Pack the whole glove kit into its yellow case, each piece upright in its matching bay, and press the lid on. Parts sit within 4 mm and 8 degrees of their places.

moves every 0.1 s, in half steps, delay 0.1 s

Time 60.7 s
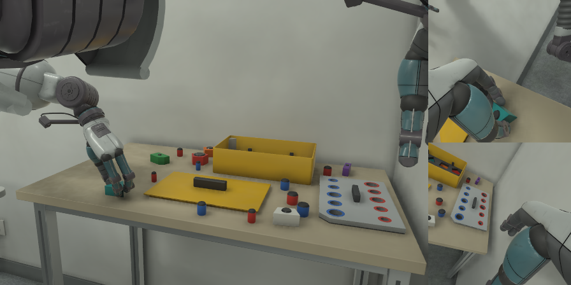C514 R573529367500600501559499581119t521486652i530630654m506630655e520390280 L442582455518597514432502574031t521469653i530419655m506416655e309503484

L500484500t500492498i500505499m500505498
L500470500m500505499
L500456500
L508446505t500492499
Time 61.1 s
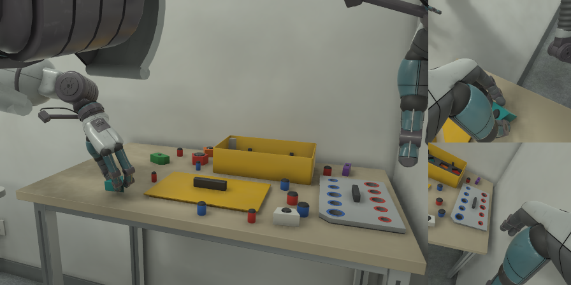C514 R573529367500600501559499581119t521486652i530630654m506630655e520390280 L442578455518597514432502574029t522468653i530420654m505417654e308502484

L521438514e515482513
L540438527
L561444543t500491498i499505499
L576456552t500490498m501505499
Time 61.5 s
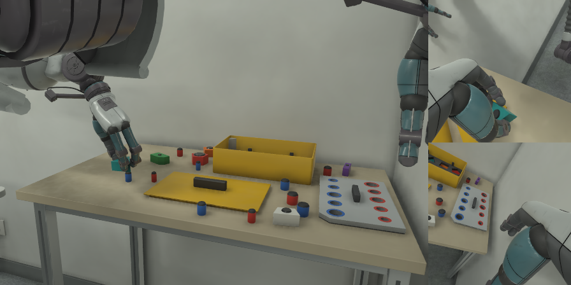C514 R573529366500600501559499581119t521486652i530630654m506630655e520390280 L447565459518597514432502574029t522468653i530420654m505417655e311498486

L586466559
L590476561m501505498e587506549
L590482563e589504545
L590488563502502500500e589506541
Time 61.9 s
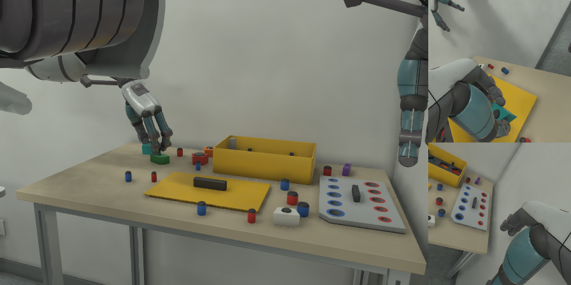C514 R573529367500600501559499581119t521486652i530630654m506630655e520390280 L465558471518597513432503574029t521467653i530420655m506417655e327500496

L590492561e590510535
L592494561e588508531
L592498563e588508527
L592500563e589508523
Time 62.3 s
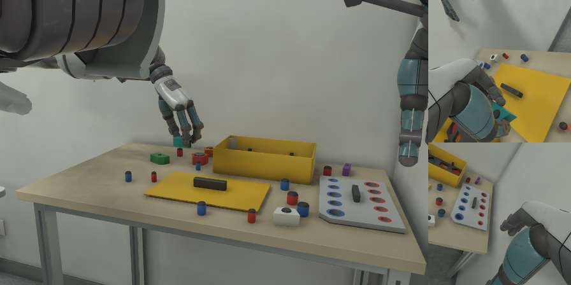C514 R573529367500600501559499581119t521486652i530630654m506630655e520390280 L484557484518598513433502574029t521468653i530420655m506417655e346502504

L592500563e589508519
L592502563e589508515
L590506561e591510511
L590506561502500498500e592510507
